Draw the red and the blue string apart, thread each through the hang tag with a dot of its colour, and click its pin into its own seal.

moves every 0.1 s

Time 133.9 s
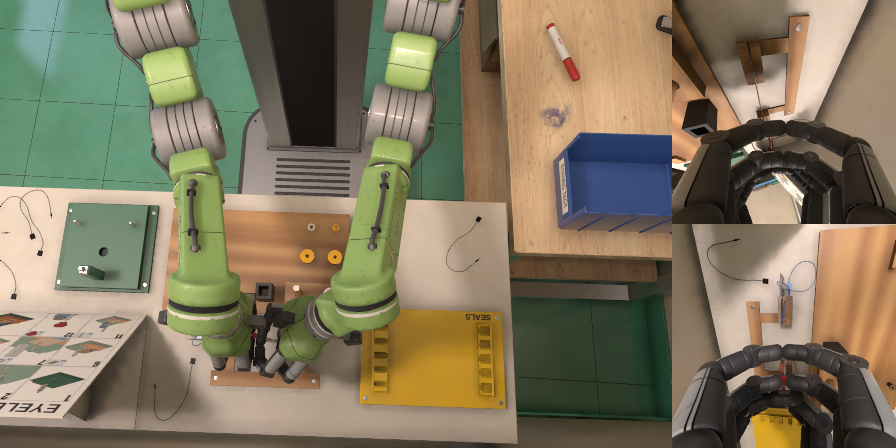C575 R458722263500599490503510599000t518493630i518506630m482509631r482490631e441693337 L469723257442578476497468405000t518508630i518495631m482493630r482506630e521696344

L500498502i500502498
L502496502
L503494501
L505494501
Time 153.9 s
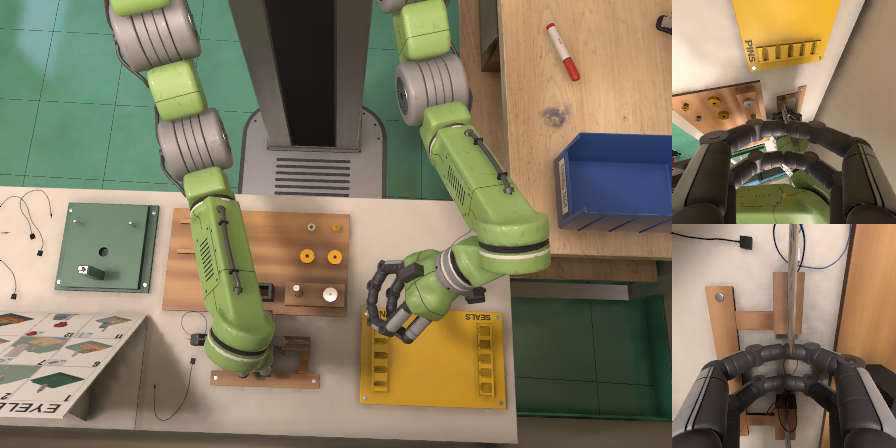C575 R462748260496600500501500600000t518495632i518505632m482505632r482494632e444696334 L512706270442578476497468405000t518508630i518494630m482493630r482506630e534691353

R511501501
R511501501
Li500503499
hold
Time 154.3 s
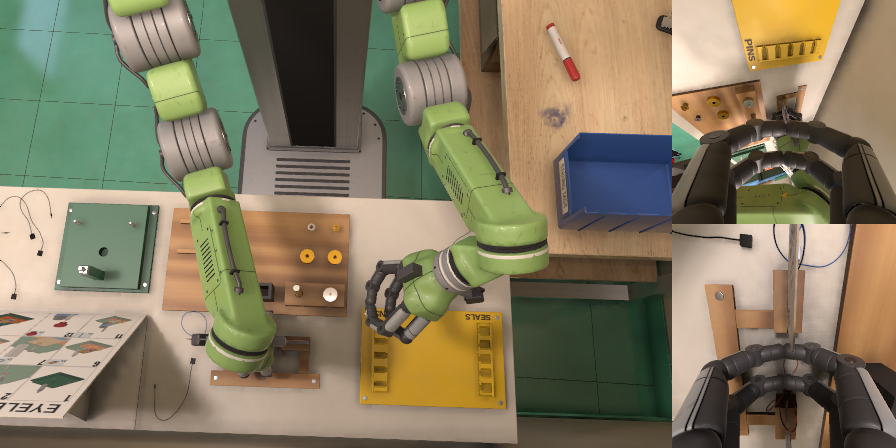C575 R462748260496600500501500600000t518495632i518505632m482505632r482494632e444696333 L511706270442578476496468405000t518508630i518495630m482494630r482507630e534691353

hold
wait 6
R511501502
R512501502
hold
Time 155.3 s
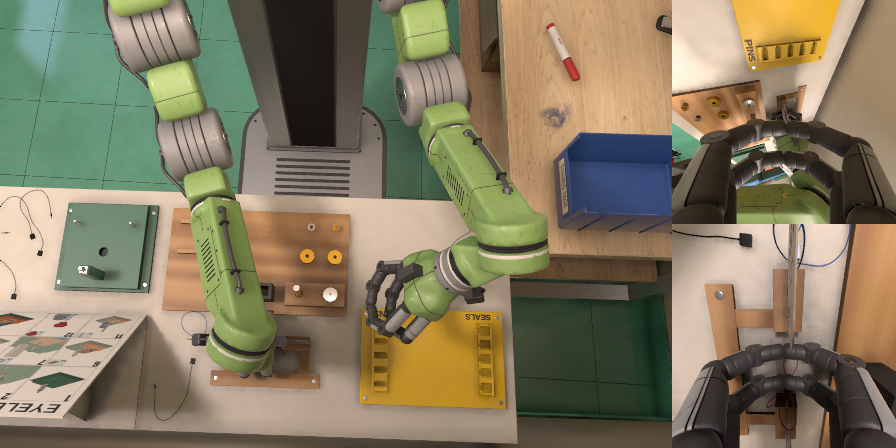C575 R462748260496600500501500600000t518495632i518505632m482505632r482494632e444696333 L511706270442578476497468405000t518508630i518495630m482494630r482507630e534691353

hold
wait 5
R512501501 Lm500502499
hold
hold
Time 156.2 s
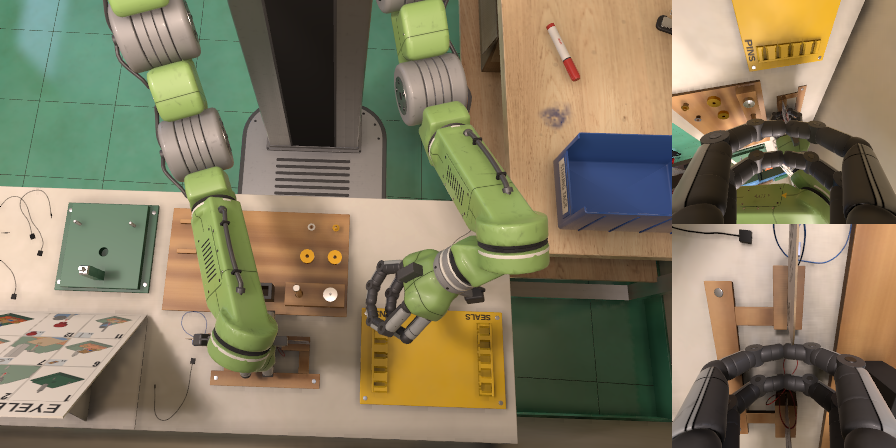C575 R463748260496600500501500600000t518495632i518505632m482505632r482494632e444696333 L511706270442578476497468405000t518508630i518495630m482494630r482507630e534691353

hold
hold
hold
Li500502499
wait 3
R504500502m500487492r500513492
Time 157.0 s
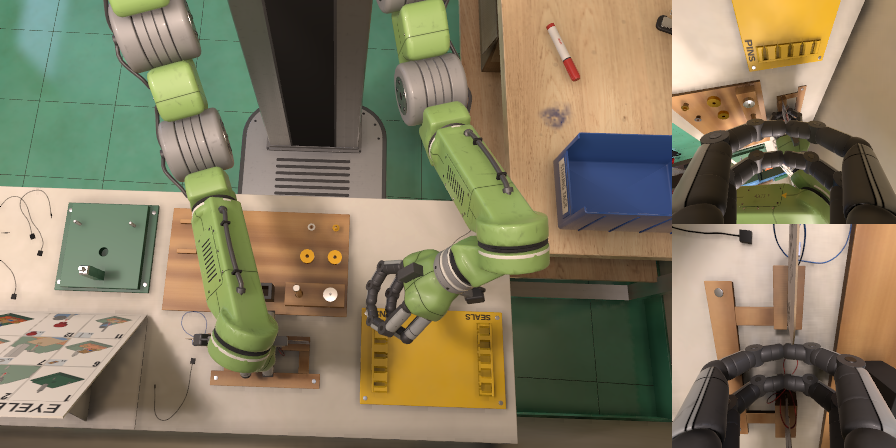C575 R463748260496600500501500600000t518495632i518505632m482505632r482494632e444696333 L511706270442578476497468405000t518508630i518495630m482494630r482507630e534691353

R497499502500500500500t500504496i500493494m500493494r500507494
R493497502500501505500t500496498i500502497m500503497r500498497
R491495502500502508500t500492500i500509499m500509499r500492499
R494495502500501506500t500493500m500510500r500491500
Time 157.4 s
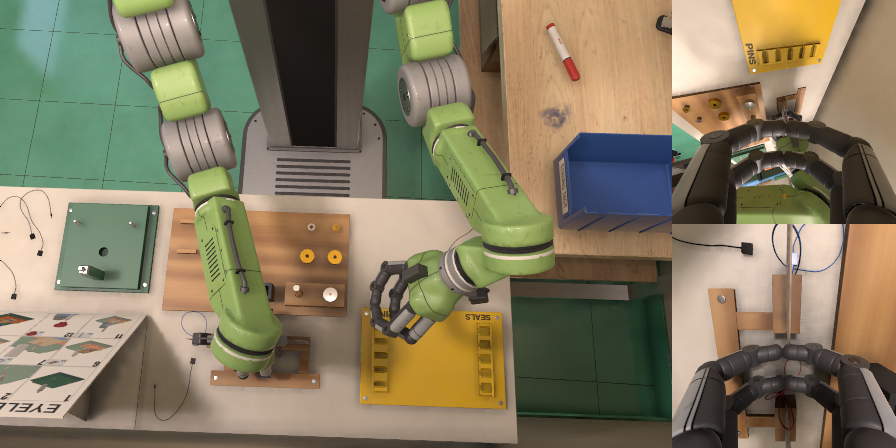C575 R461747261490600500502500600002t518490630i518508630m482508630r482492630e445696334 L513707270442578476497469405000t518508630i518495630m482494630r482507630e534691353

Rm500507501
Rt500498500i500503500r500497500
hold
hold
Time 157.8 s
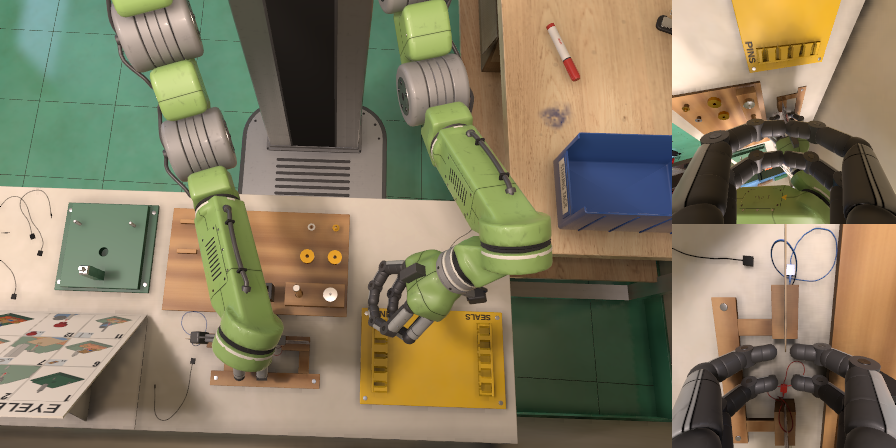C575 R460746261488599501502500600012t518486631i518514631m482515630r482486630e445695334 L512707270442578476497468405000t518508630i518495630m482494630r482507630e534691353

hold
Rm500499500
hold
hold
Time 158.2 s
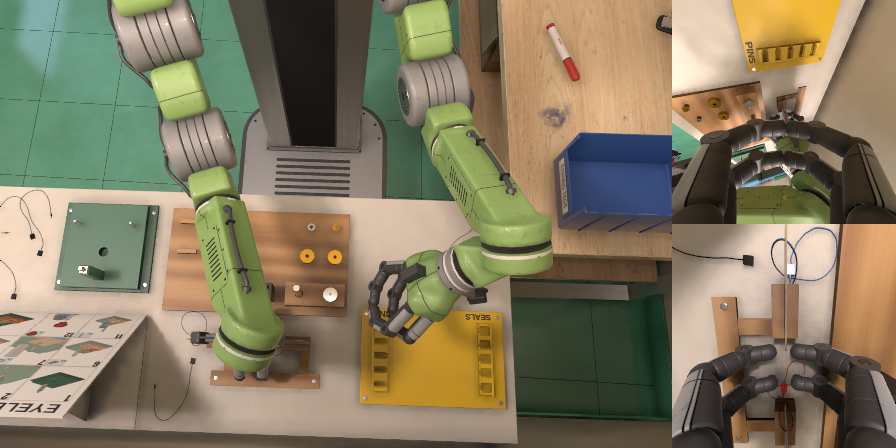C575 R460746261488599501502499600013t518486631i518514631m482514630r482485630e445695334 L512707270442578476497469405000t518508630i518495630m482494630r482507630e534691353

hold
R497493501499500502500t500495500i500505500m500505500r500495500 L503496509t500501500i500500499m500500499r500500499
R495485501499500503500 L507493517t500508501i500491500m500491500r500509500
R495475502500500501500 L510492522t500517501i500481501m500480501r500519501
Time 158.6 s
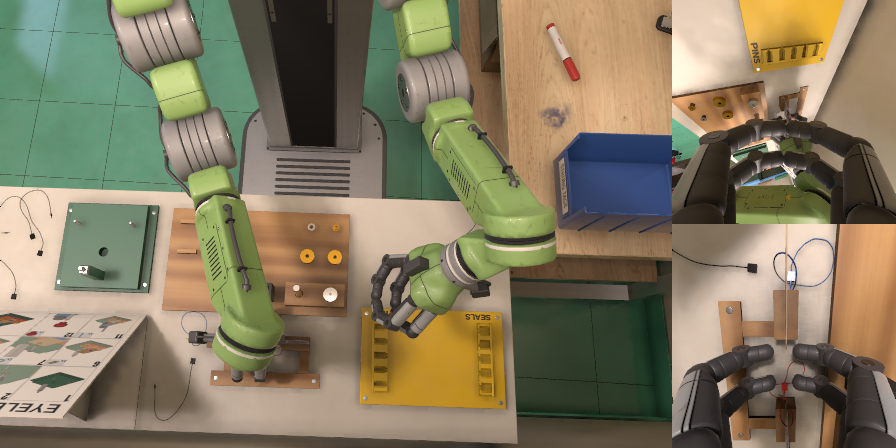C575 R459745261486599500502500600018t518483631i518516631m482516630r482483630e445695334 L513706272442578476497468405000t518509630i518494630m482493630r482507630e534691356

R496467503500500498500 L510491524t500519502i500478501m500478501r500522501
R497461504500500495500 L510491524m500485500r500515500
R497459505500500493500 L510492523
R495463513495502493500 L509493520t500501500i500498500m500498500r500502500
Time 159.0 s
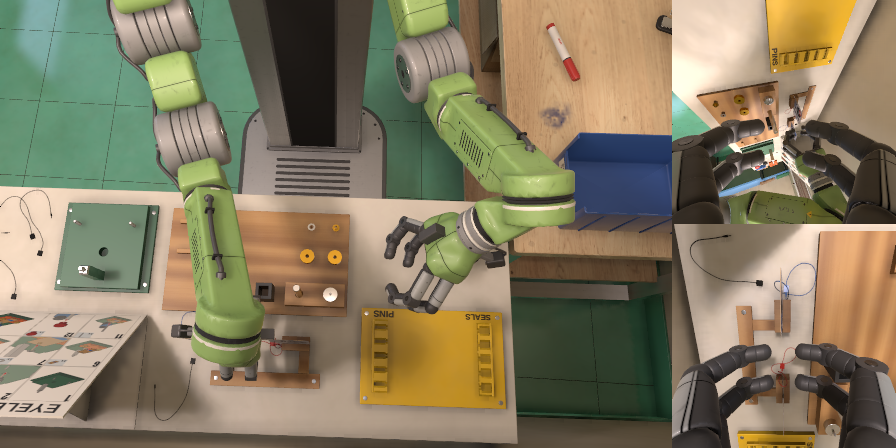C575 R458730262491600499502501600023t518480631i518519631m482519630r482481630e443689333 L518702282442578476497468405040t518528632i518473631m482472631r482528631e533688364

R493470523490504495500 L507494516t500500499
R491475532486505496500 L503496510t500499498m500501500r500499500
R490478536483505497500 L501498505
R490481537483506497500
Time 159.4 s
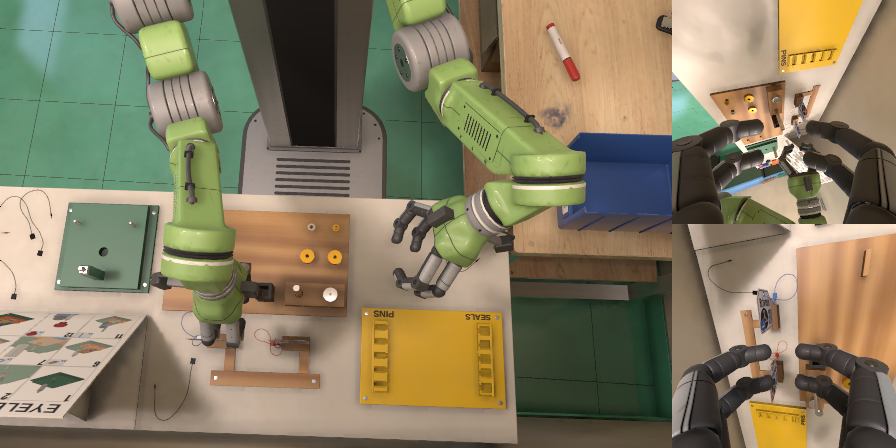C575 R455716274498598479509522597023t518480631i518519631m482519630r482481630e439695351 L521700288442578476497468405041t518528631i518472631m482471631r482529631e533686367

R491482536484506497500 Lm500501500r500499500
R491484533485506497500
R492485531486505498500
R493489524489504498500
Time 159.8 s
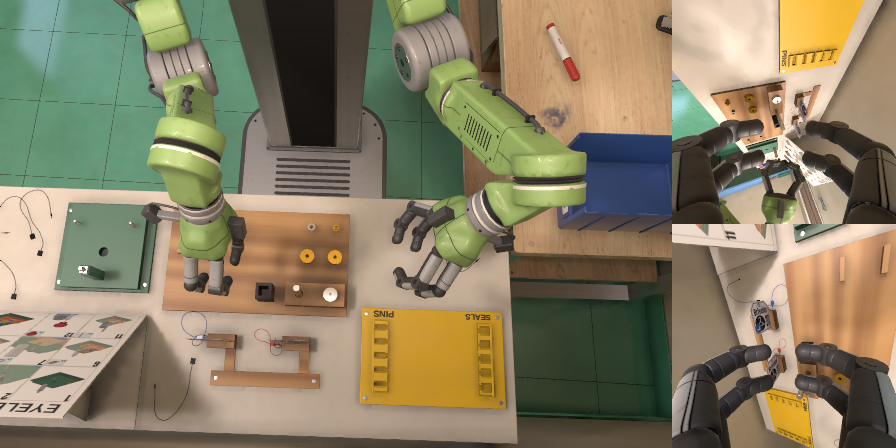C575 R452708287499590456518543588023t518480631i518519631m482519630r482481630e434703369 L521700288442578476497469405040t518528630i518472631m482472631r482528631e533686366

R495493516493503499500
R498496508497501500500
R499499503499500500500
hold
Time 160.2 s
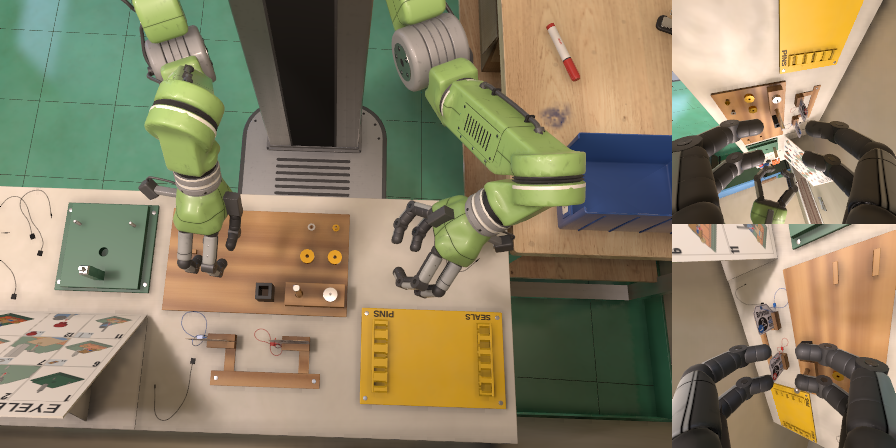C575 R451706291498587450520549585023t518480631i518519631m482519630r482481630e432705375 L521700288442578476497469405040t518528630i518472631m482472631r482528631e533686366

hold
hold
R500499501
hold
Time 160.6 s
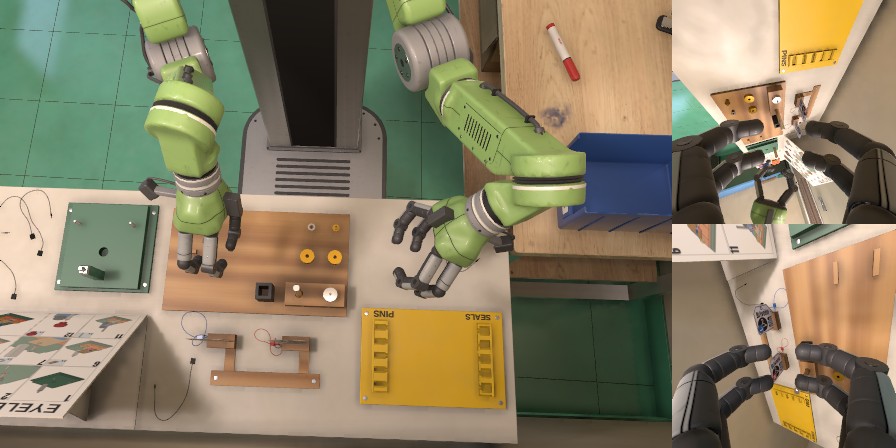C575 R451706291498587450520549585023t518480631i518519631m482519630r482481630e432705375 L521700288442578476497468405040t518528630i518472631m482472631r482528631e533686366

hold
hold
hold
hold
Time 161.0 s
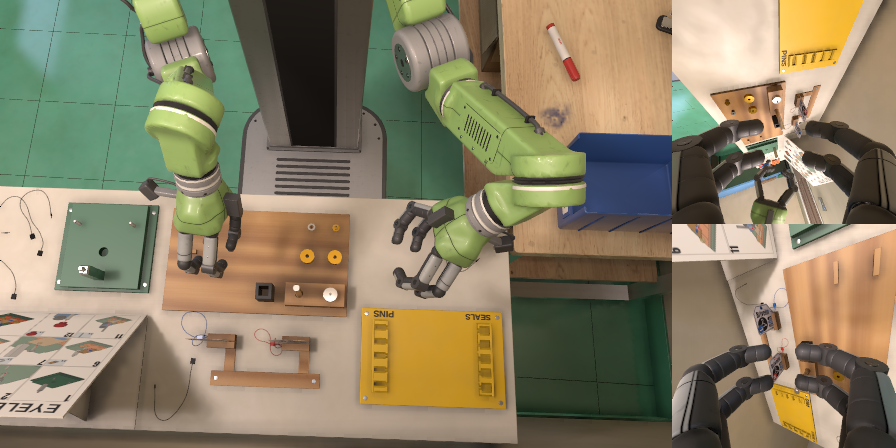C575 R451706291498587450520549585023t518480631i518519631m482519630r482481630e432705375 L521700287442578476497469405040t518528630i518472631m482472631r482528631e533686366

hold
hold
hold
hold
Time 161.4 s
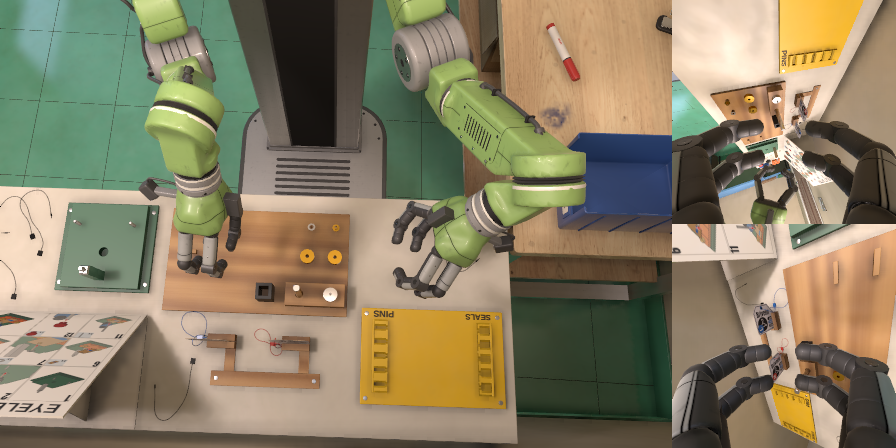C575 R451706291498587450520549585023t518480631i518519631m482519630r482481630e432705375 L521700287442578476497469405040t518528630i518472631m482472631r482528631e533686366

done
